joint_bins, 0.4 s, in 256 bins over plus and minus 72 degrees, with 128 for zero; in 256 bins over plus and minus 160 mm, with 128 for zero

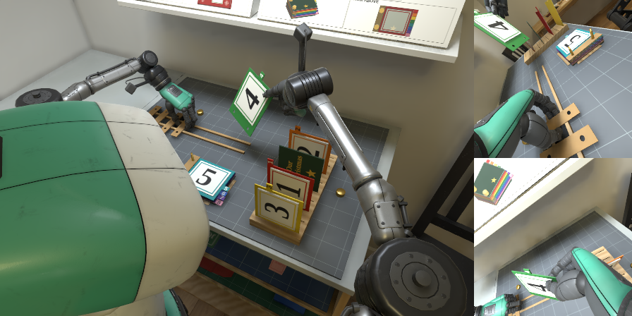R joints 112 5 -81 75 -95 53 -72, 561 242 235, -20 85 -48, 90 -4 -44, 0, tips 15 39 124, 16 54 125, 6 45 63, -10 43 56, -22 42 51. L joints 68 90 -60 73 129 -80 -87, 441 537 21, 1 0 -100, -43 90 0, 22, tips 15 -29 125, 24 -65 126, 6 -65 126, -10 -41 66, -22 -39 60. Torso joints 160. Base. Camera 142 -237 667, 38 59 -71, 81 -59 -6

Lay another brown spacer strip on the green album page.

129 131 125 149 118 131 179 0 128 128 128 128 128 128 128 128 128 128 128 128 128 128 128 129 131 130 132 128 126 131 14 129 121 126 127 130 127 128 132 126 128 128 124 129 128 124 128 128 128 128
